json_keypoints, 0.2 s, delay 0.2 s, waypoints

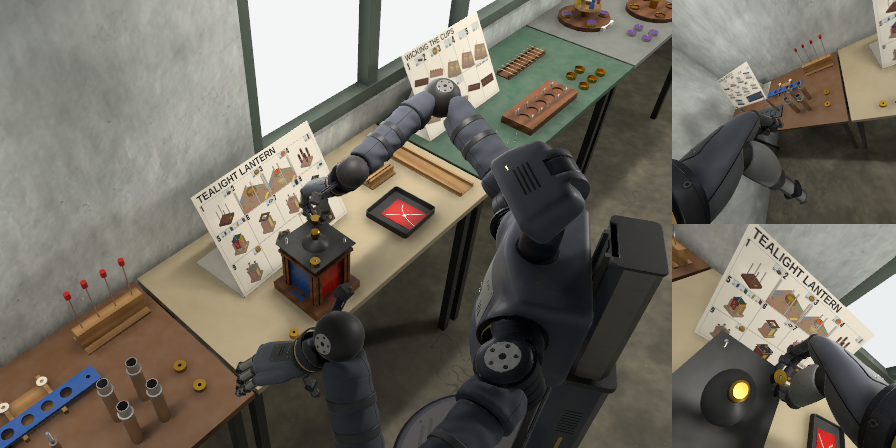R 548 -219 190, 0 1 -100, 89 -46 0, 17, tips 16 29 124, 24 61 125, 7 60 125, -11 43 56, -22 42 51. L 441 344 348, 0 0 -100, -100 0 0, 96, tips 15 12 123, 21 -106 124, 4 -106 125, -13 -107 122, -28 -104 102. Base. Camera 205 870 1287, 18 -69 -70, -97 -26 0
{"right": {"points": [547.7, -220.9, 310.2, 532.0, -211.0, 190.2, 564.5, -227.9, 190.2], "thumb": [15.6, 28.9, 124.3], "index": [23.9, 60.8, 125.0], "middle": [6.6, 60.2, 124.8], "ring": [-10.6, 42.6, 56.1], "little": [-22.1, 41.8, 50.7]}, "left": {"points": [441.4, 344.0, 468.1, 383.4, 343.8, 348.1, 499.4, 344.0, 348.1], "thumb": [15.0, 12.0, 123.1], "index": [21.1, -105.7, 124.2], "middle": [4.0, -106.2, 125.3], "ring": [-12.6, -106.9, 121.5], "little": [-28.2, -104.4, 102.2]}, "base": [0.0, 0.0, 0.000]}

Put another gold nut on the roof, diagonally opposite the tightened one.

{"right": {"points": [547.4, -222.3, 309.2, 545.3, -210.8, 189.3, 548.0, -233.1, 189.2], "thumb": [15.9, 43.3, 120.3], "index": [23.1, 55.4, 123.5], "middle": [6.4, 56.0, 123.0], "ring": [-9.9, 42.1, 55.9], "little": [-21.5, 41.5, 50.6]}, "left": {"points": [442.7, 343.1, 467.5, 384.6, 343.0, 347.6, 500.6, 343.0, 347.5]}, "base": [-0.1, 0.0, -0.001]}
